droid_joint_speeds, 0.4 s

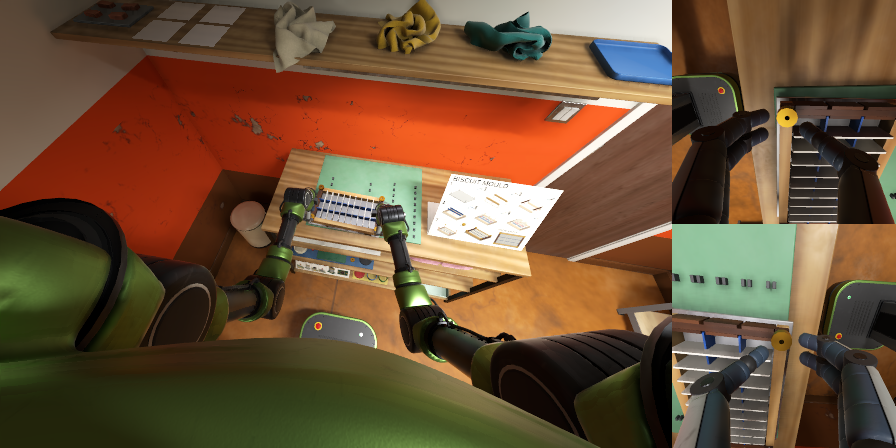R joints -16 7 83 -6 -49 -171, 557 -93 915, 1 0 -100, -99 -15 -1, 33, tips 0 -25 146, 12 24 147, -12 24 147. L joints 0 6 83 6 -50 171, 571 214 916, 1 0 -100, 99 -12 1, 33, tips 0 26 146, 12 -24 147, -12 -24 147. Torso joints 803. Base. Camera 90 11 1789, 46 8 -89, 18 -98 0

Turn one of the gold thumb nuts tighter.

[-0.01, -0.03, 0.05, -0.01, -0.01, 0.01, 0.74, 0.000, 0.000, 0.000, 0.000, 0.000, 0.000, 0.000, 0.000, 0.000, 0.00, -0.03, 0.05, 0.00, -0.01, 0.00, 0.74, 0.000, 0.000, 0.000, 0.000, 0.000, 0.000, 0.000, 0.000, 0.000, 0.000, 0.002, 0.000, 0.000]
